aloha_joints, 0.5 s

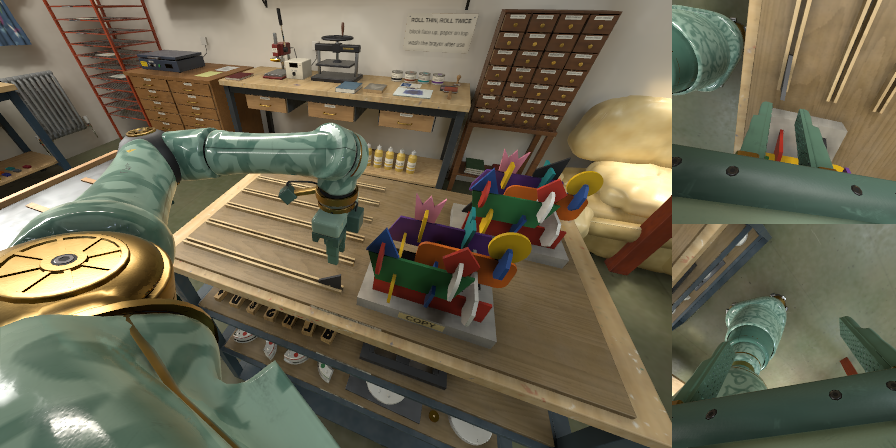R joints 150 63 -123 124 154 -112 91, 353 -289 293, 0 0 -100, 0 -100 0, 110. L joints 79 73 -72 128 125 -116 28, 364 315 140, 0 0 -100, 90 43 0, 25. Torso joints 357. Base. Head 46 41. Camera 117 61 522, 52 54 -66, 72 -69 0
[1.372, 1.270, -1.258, 2.236, 2.187, -2.016, 0.493, 0.23, 2.626, 1.101, -2.155, 2.169, 2.689, -1.949, 1.587, 1.00, 0.357, 0.000, 0.000, 0.000, 0.803, 0.715]

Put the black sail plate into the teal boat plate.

[1.258, 1.279, -1.273, 2.227, 2.024, -1.898, 0.413, 0.23, 2.626, 1.101, -2.156, 2.170, 2.689, -1.949, 1.587, 1.00, 0.357, 0.000, 0.000, 0.000, 0.803, 0.715]
